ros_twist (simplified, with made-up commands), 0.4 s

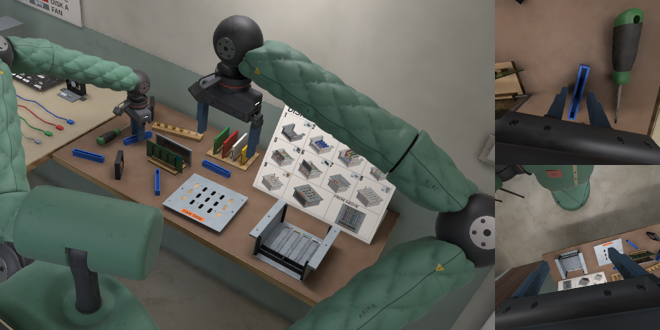R 425 2 484, 0 0 -100, 0 100 0, 110. L 777 589 27, 0 0 -100, 29 96 0, 36. Base. Camera -243 -410 1034, 70 37 -61, 55 -82 13

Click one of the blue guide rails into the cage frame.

right_twist: {linear: {x: -0.001, y: -0.001, z: 0.000}, angular: {x: 0.00, y: 0.00, z: 0.00}}
right_gripper: {position: 0.110}
left_twist: {linear: {x: -0.001, y: -0.001, z: -0.015}, angular: {x: 0.00, y: 0.00, z: 0.00}}
left_gripper: {position: 0.036}
cmd_vel: {linear: {x: 0.000, y: 0.000}, angular: {z: 0.000}}
